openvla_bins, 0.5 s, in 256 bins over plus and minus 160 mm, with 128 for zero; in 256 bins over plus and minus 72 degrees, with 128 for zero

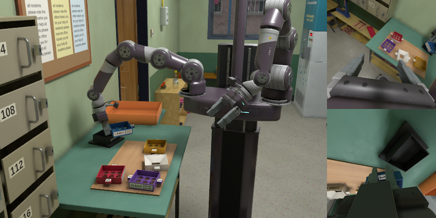R -297 117 1674, 21 89 41, -33 -33 88, 24. L 201 35 1220, -73 68 8, -25 -37 90, 94. Base. Camera 1515, 0 -95 -30

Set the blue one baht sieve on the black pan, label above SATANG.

94 124 147 130 73 110 38 128 128 128 128 128 128 255 128 128 128
